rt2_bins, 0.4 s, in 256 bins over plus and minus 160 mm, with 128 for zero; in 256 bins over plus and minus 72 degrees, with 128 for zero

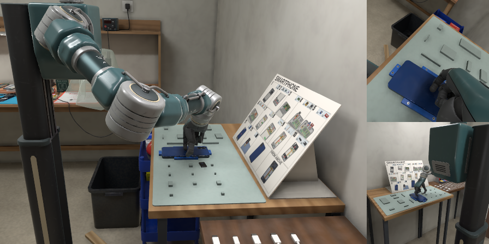R 404 -74 874, -14 -14 -98, -4 99 -14, 38, tips 15 10 114, 15 83 115, 6 44 74, -10 40 66, -21 40 59. Base. Camera 308 -979 1306, 9 94 -33, 100 -8 2

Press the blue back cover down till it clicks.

0 128 128 116 125 128 128 152 128 128 128 128 128 128 128 128 128 128 128 128 128 128 128 128 128 128
